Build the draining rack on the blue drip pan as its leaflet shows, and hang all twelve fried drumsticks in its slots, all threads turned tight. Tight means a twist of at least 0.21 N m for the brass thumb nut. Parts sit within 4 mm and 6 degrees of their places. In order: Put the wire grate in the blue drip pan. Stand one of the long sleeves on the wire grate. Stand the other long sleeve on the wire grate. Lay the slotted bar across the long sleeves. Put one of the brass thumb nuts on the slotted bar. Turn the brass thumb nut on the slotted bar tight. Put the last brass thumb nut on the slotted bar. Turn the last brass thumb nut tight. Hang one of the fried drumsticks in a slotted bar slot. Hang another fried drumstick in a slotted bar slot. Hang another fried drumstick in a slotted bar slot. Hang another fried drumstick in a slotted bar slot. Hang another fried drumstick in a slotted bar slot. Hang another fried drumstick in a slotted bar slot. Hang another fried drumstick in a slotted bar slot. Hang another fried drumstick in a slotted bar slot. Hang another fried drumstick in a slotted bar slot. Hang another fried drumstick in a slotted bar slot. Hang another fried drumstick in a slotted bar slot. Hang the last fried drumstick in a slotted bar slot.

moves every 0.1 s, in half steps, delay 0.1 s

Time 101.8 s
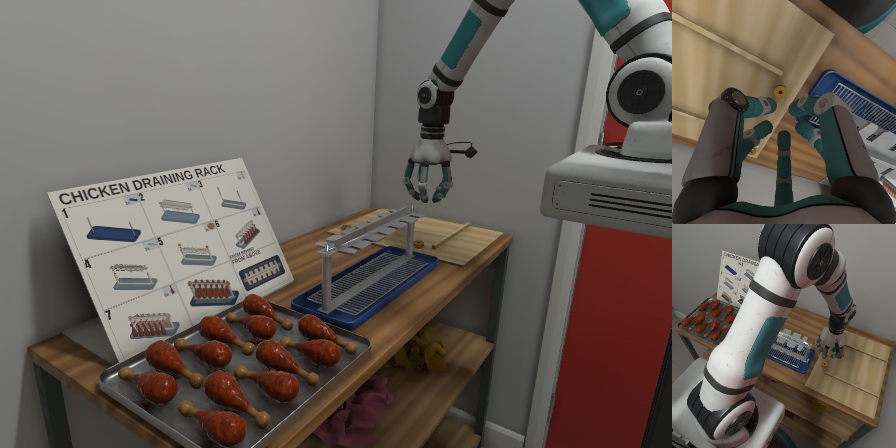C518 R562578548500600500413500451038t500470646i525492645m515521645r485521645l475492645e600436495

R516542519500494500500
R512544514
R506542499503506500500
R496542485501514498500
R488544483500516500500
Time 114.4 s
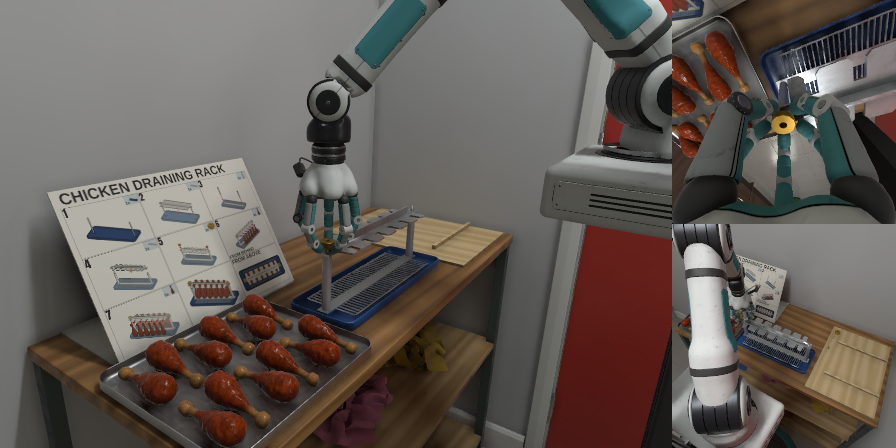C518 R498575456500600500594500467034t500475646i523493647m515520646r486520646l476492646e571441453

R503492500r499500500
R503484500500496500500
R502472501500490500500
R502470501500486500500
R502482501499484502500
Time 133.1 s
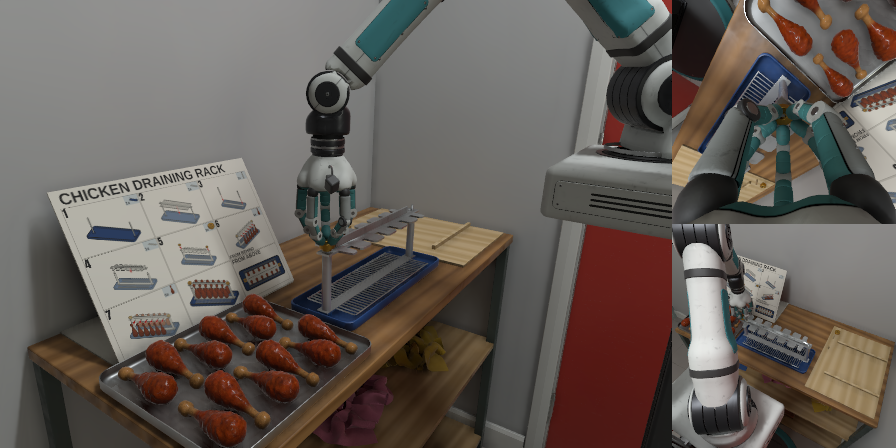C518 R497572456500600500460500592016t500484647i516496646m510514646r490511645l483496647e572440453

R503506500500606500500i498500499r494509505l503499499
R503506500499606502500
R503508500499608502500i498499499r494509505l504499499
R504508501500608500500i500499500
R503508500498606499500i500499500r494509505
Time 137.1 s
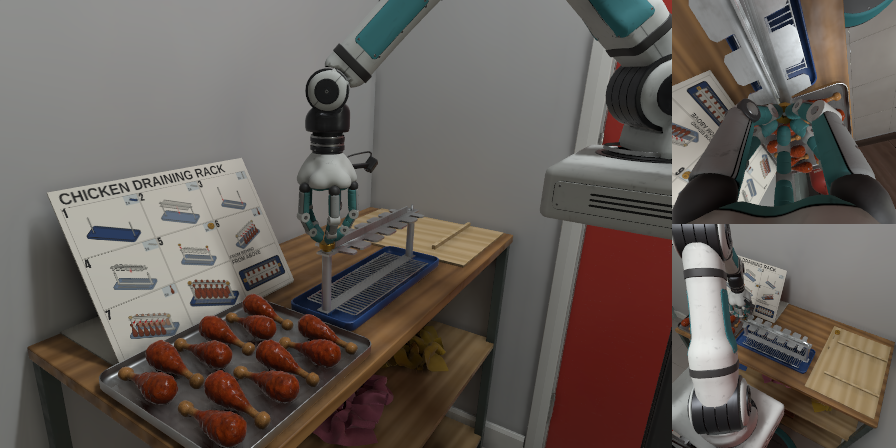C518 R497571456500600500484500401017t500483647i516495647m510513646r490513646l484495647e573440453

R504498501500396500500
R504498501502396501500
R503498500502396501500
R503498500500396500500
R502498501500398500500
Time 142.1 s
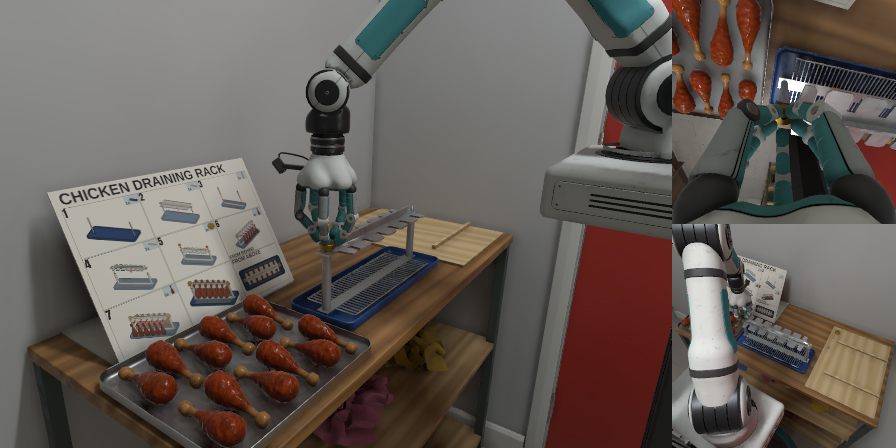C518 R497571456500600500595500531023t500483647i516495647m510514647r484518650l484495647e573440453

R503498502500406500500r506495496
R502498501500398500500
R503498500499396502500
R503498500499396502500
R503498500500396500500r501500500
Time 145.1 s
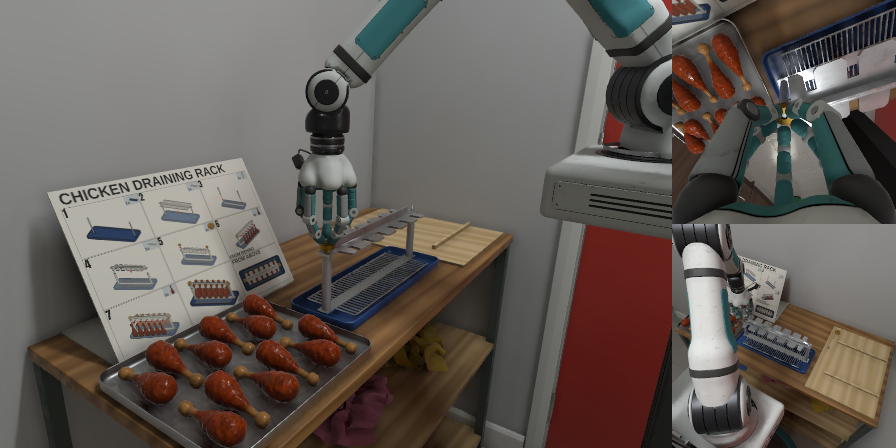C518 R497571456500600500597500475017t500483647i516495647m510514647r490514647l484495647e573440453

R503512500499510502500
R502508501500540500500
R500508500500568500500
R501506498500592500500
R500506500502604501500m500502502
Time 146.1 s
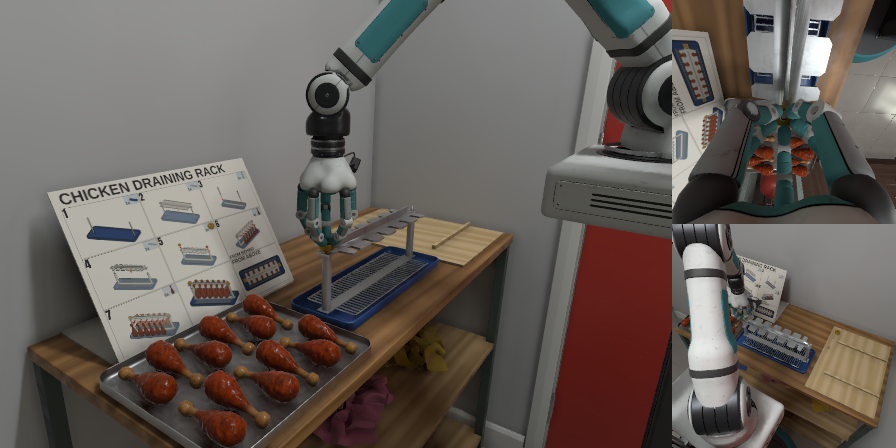C518 R497572456501600500488500401017t500483647i516495647m511511645r490514647l484495647e572440453

R500506503502606501500m498505503
R500508503500606500500m498506503
R502508501500608500500
R503508502500608500500m499507503
R503508502500606500500m499508503
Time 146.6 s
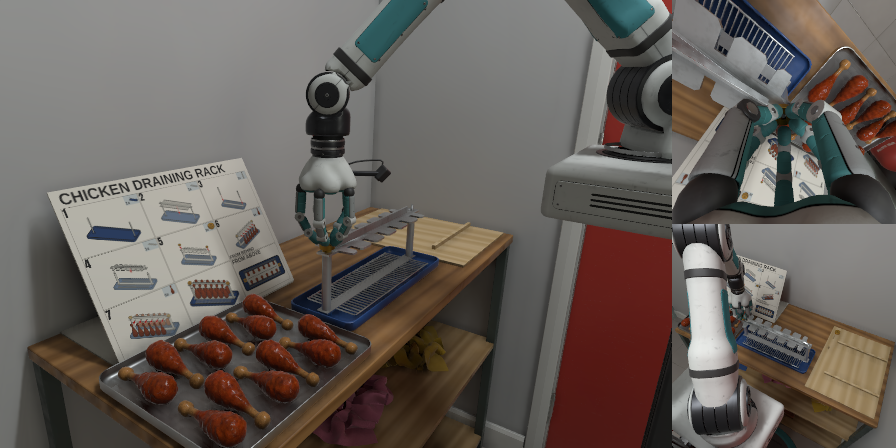C518 R497572455500600499410499456015t500483647i516495647m509510646r490514647l483495647e572440453

R503508502501606498500m500509503
R503508502501608498500
R503508502501608498500m500510504
R503508502500606500500m500511504l502500500
R503508502500606500500
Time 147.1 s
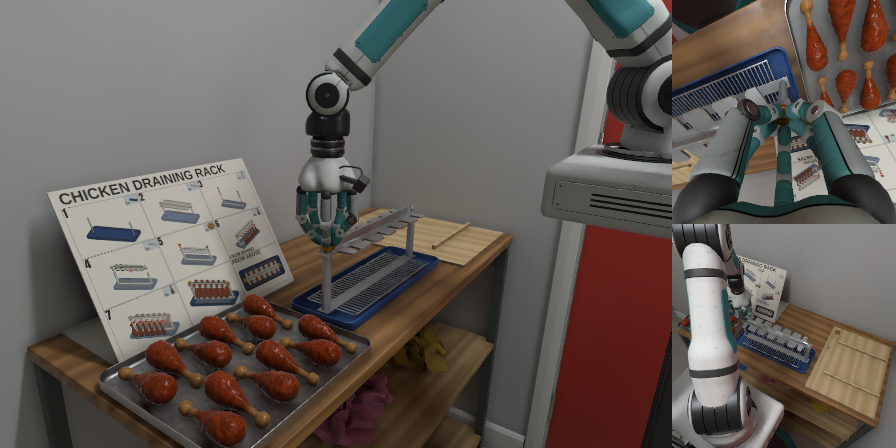C518 R497572456499600500414500550016t500484647i516495647m509511646r490514647l482497647e572440453

R503508502500608500500m500512504l503498499
R504506501498608499500m501506502
R503506500500608500500m501496499l503496500
R503506500500608500500i501503500m501493498
R501506498500608500500t500498501i501504500m500494498l504495500
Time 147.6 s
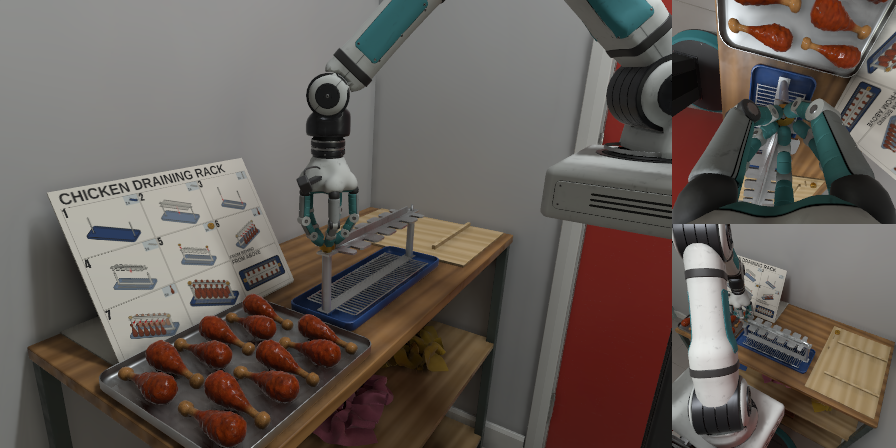C518 R497572456500600500495500600019t500485646i515493647m510517648r490514647l484498646e572440453

R500506500500608500500l503494500
R502506501500606500500i501504500l503493500
R502506501500606500500r498499500l504493499
R500506500502608501500t500499500i501503500r499499500l504492499
R500506500502604501500m499500499l503492499
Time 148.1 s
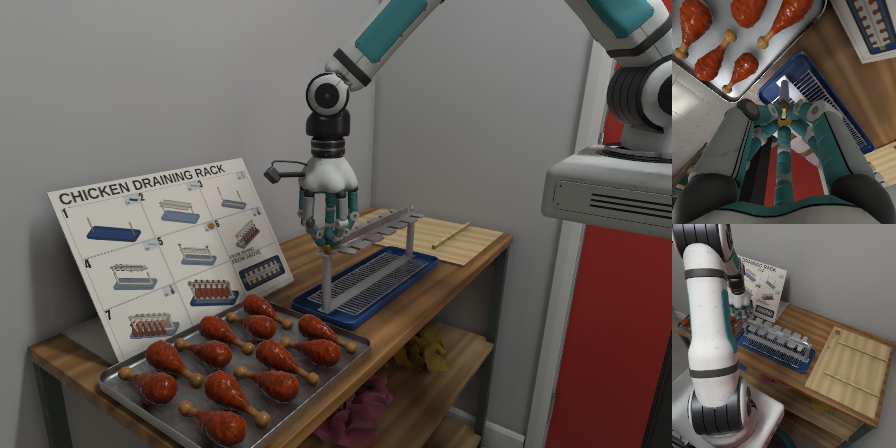C518 R497572456500600500581500559018t500483647i516496646m510514647r491515646l484496646e572441453

R502506501499592502500
R502506501499572502500t500501500
R502506501500540500500m499500500r497497501
Ri500499501r496497501l502498500
Ri500498501r495497501l502499500
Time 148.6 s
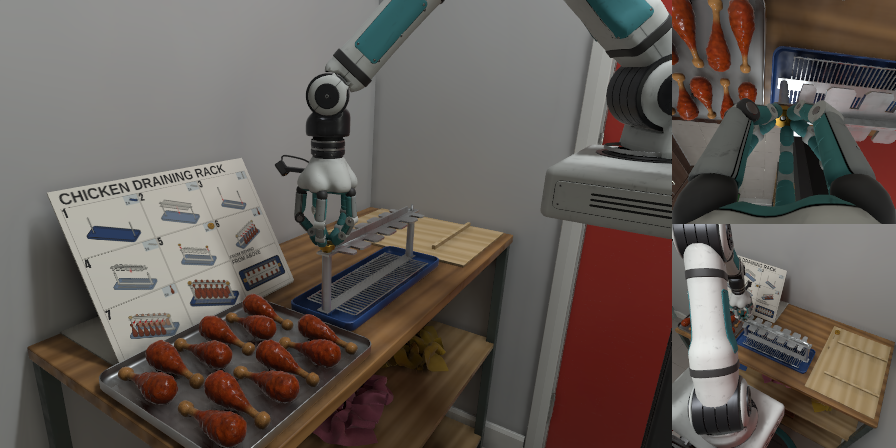C518 R497573456500600499599500512018t500483647i516497646m510513646r494515646l486489646e572441453

Ri499498500
R501502498m498501501r494496501l500503500
R501494498t500501499r493496501l500504500
R503490500502492501500m498501500r493496500l499505500
R503490500502470501500r498499500l498504500
R503494500499444502500m500500499r502501499
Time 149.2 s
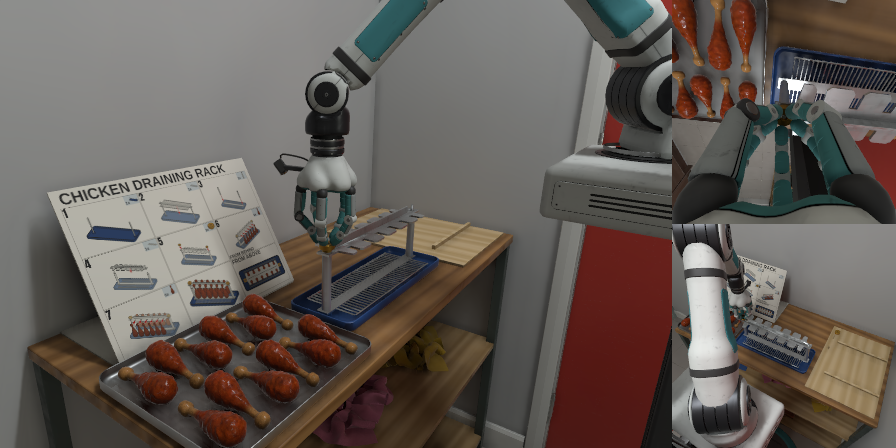C518 R497571456500600500598500522017t500484646i516495647m509514647r486511647l486494646e573440453

R503498502499418502500m501500500r504502500
R503498502500404500500
R503498500500398500500
R503498500500398500500
R503498500500398500500
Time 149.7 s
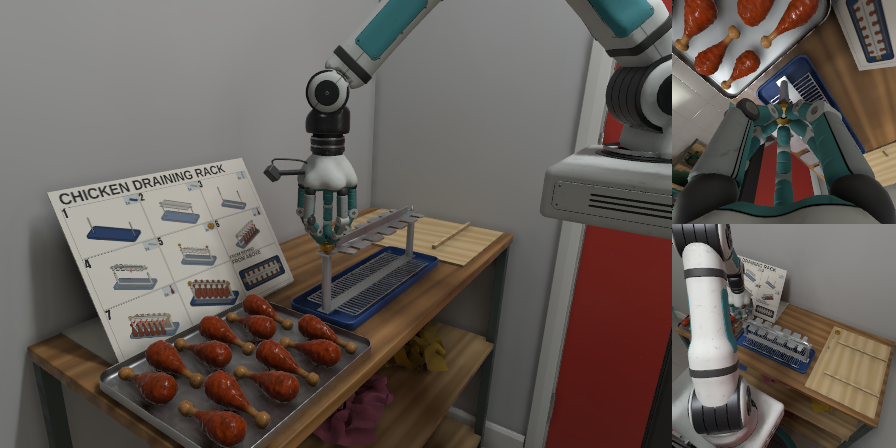C518 R497571456500600500536500593017t500484646i516495646m509514647r490513647l484495646e573440453

R502498501500398500500
R502498501500398500500
R504498501499398502500
R503498500499398502500
R502498501500398500500
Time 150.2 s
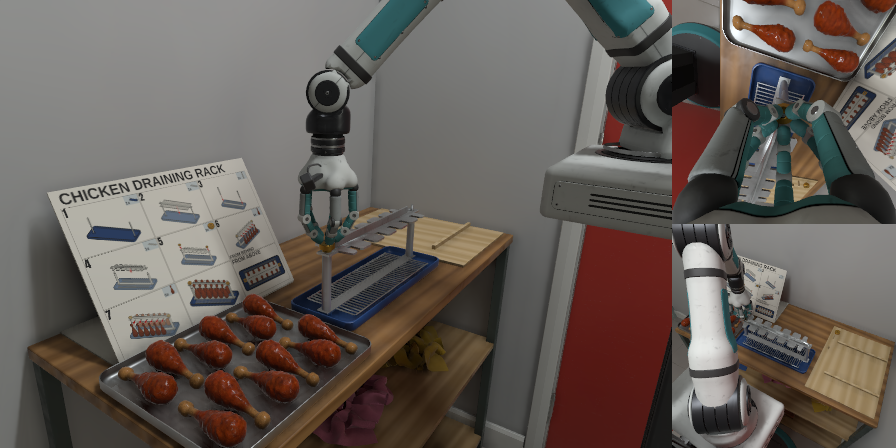C518 R497571456500600500443500582017t500484646i516495646m509514647r490513647l484495646e573440453

R503498500500398500500
R503498500500398500500
R504498501502398501500
R503498502500398500500
R502498501500398500500
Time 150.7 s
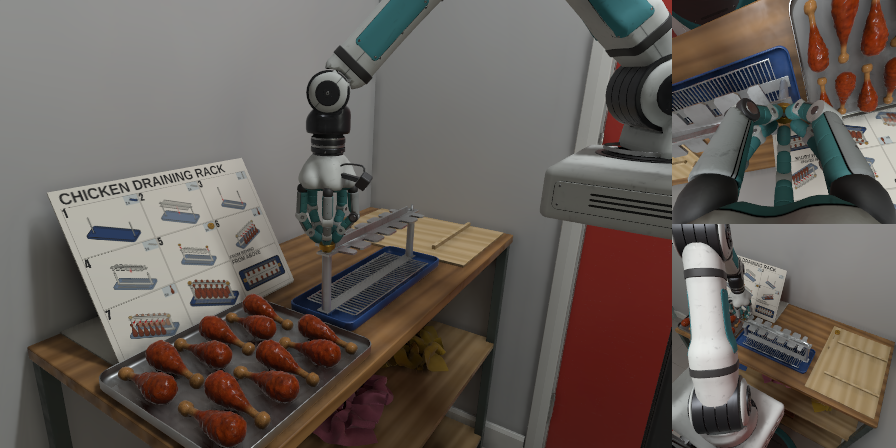C518 R497571456500600500400500500017t500484646i516495646m509514647r490513647l484495646e573440453

R503498500500398500500
R503498500500398500500
R503498500500398500500
R503498500500402500500
R503496500500412500500
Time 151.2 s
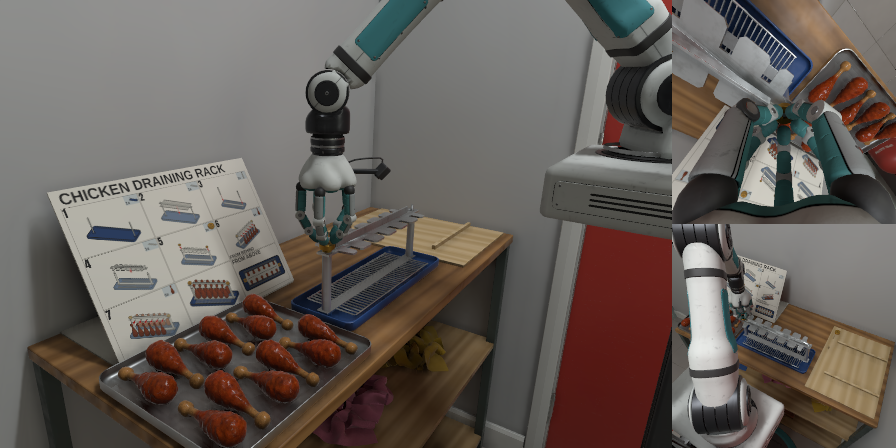C518 R497571456500600500442500419017t500484646i516495646m509514647r490513647l484495646e573440453

R502502501499436502500
R502512501499470502500
R504514501500504500500
R504512501502534501500
R502510501502562501500m501500501
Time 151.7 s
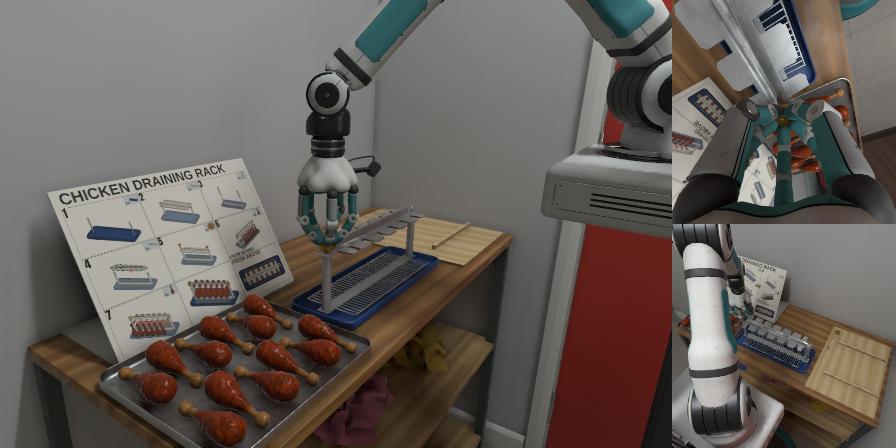C518 R497572456500600500450499413016t500484646i514494645m509513646r490513647l484495646e572440453

R502510501500586500500i502501502
R502510501500600500500i503502502m500502502
R503510502501604498500i505502502m499504502
R500510503501604498500
R500510503500606500500i507504503m498506503
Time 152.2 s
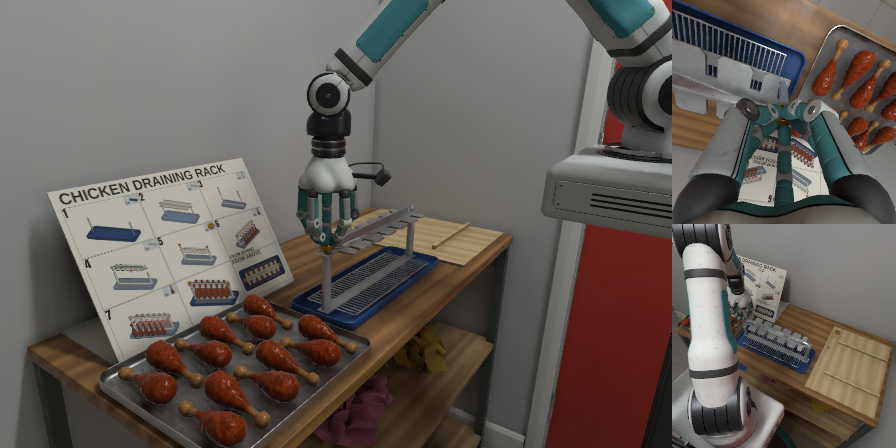C518 R497572456500600500401500484016t500483646i512493645m512508645r491514647l484495647e572441453

R502510501500606500500i507504503m499508503r499500500
R503508502500606500500i508505503
R503510502500604500500i509505503m499510503
R502510504501604498500i509505504m498511504r497498500
R503510502501606498500i509504504m498511504l502498500
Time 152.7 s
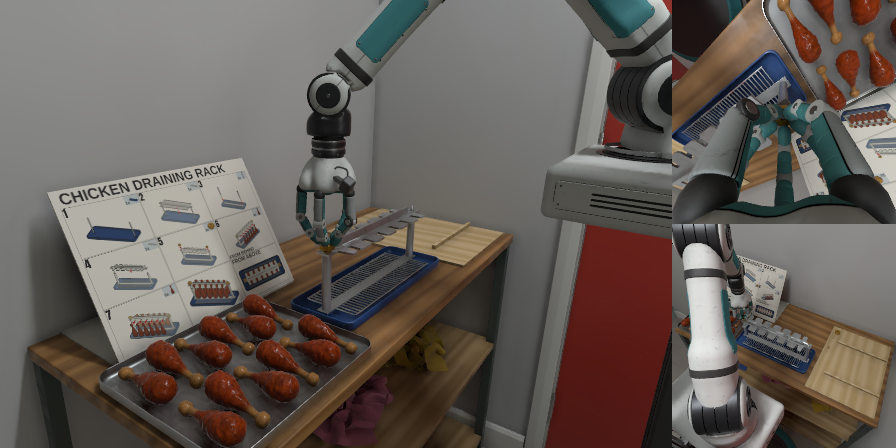C518 R497572456500600500431500572016t500484646i514495645m512509645r490514647l483496647e572440453

R503510502500606500500m497512504r499500500l502498500
R504510501500606500500i498499499m498513504l503497500
R503508500498606499500i495497498m500503501
R500508500500606500500t500499501m501495498r499500500l503494500
R500508500502606501500i495499498m501493498
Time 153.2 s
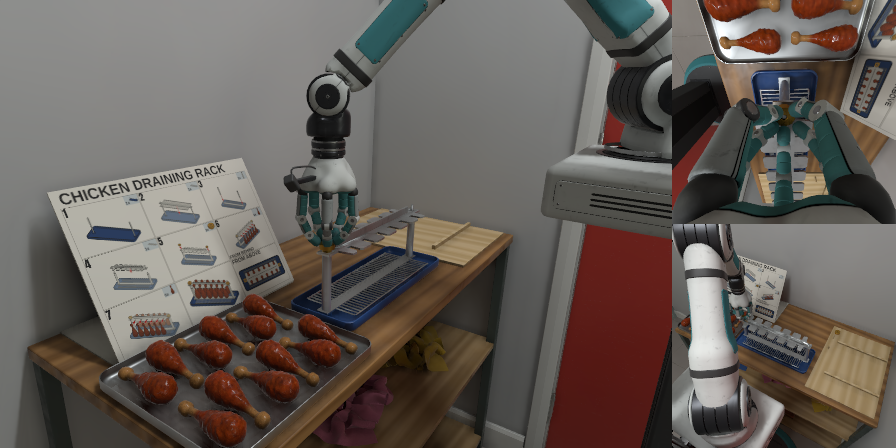C518 R497573456500600500531500595019t500485646i518494648m509517648r490514647l484500646e572441453

R500508500502604501500t500499502r501500500l502493501
R500508500499604502500t500498502i496502498l502492501
R502508501499606502500t500497502m499498499l503492500
R502508501500600500500t500496502i497502498r500499500l503491500
R502508501501588498500t500496502i499502499l502491500
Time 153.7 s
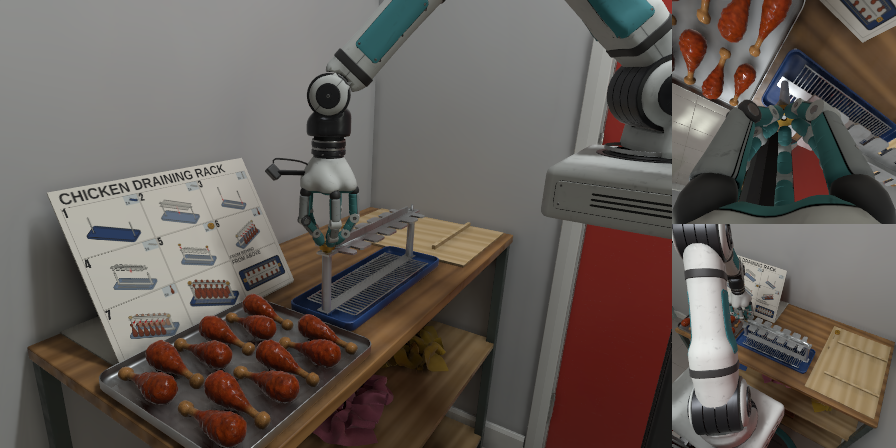C518 R497572456500600499592500540017t500484646i515492646m511513647r493515646l484496646e572440453

R502508501500564500500i499504499
R502508501502532501500r496497500
Rt500499500i500504499m498500499
Ri500503500m498501500r496497501l501497500
Rt500500499i500502500r496496501l501498500
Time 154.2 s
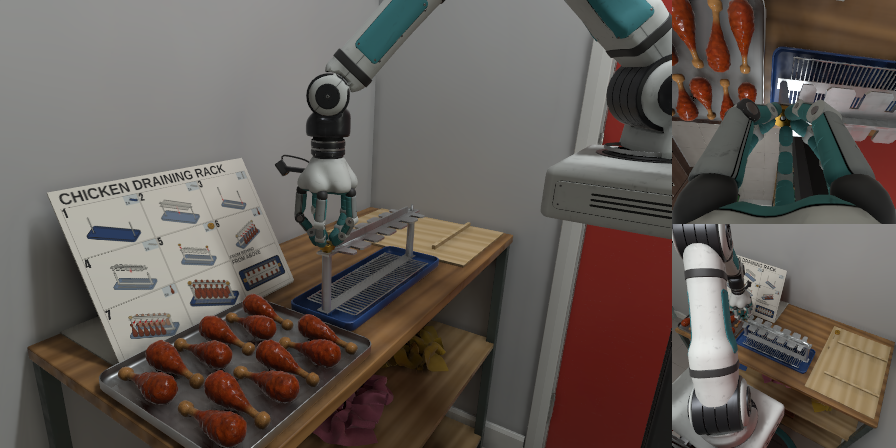C518 R497573456500600500599500512019t500481648i515497646m510512646r492515646l486488646e572441453

R500502500t500497499i503500500m500504500r493499501l497498500
R500494500t500493499i508498500m503508500r490503501l493500500
R501488498499490502500t500492499i510496501m506509500r487506501l489504500
R503490500499472502500t500495499i508496501r494507500l491505500
R504494501500450500500t500498500m503503501r500505500
R504498501500428500500
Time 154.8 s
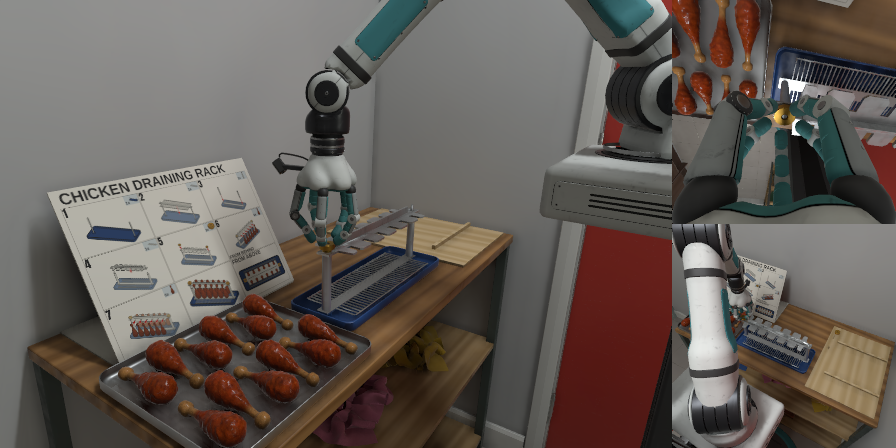C518 R497571456500600500596500527037t500474646i524493646m514521646r481519647l477491646e573440453

R503498500500416500500r503501500
R502498501500414500500i500499500
R502498501500418500500
R504498501499428502500
R504502501499450502500
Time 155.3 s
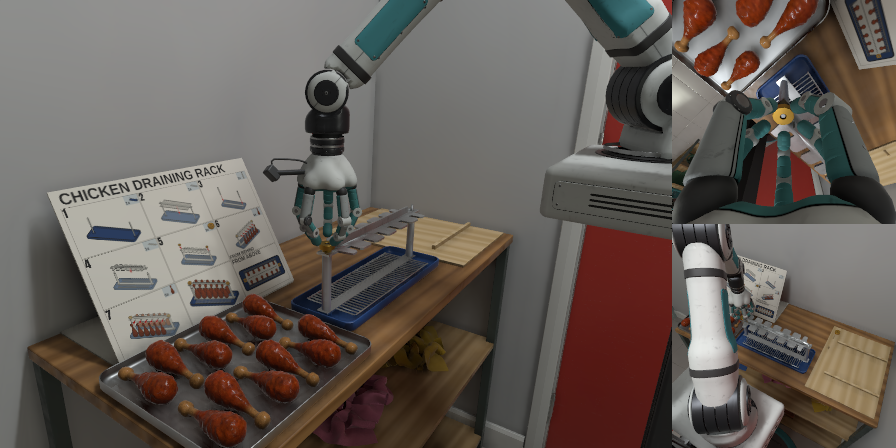C518 R497571456500600500545500589037t500473647i525492647m515521647r485521647l475492646e573440453

R503510500500478500500
R502516501
R502516501
R503510500
R503504500
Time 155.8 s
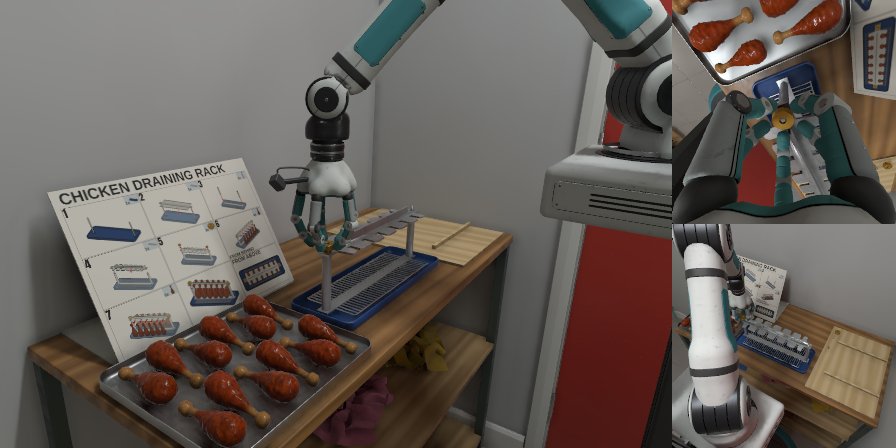C518 R497575456500600500536500593037t500473647i525492647m515521647r484520647l475492646e571442453

Rr501501500
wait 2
R503498502t500504500i497501500m498497500r503498500l502501500
Rt500507500i495502500m497495500r504496500l506502500
R504498501t500505500l509503500
R504498501502502501500t500505500i495502500m497495500r504496500l504501500
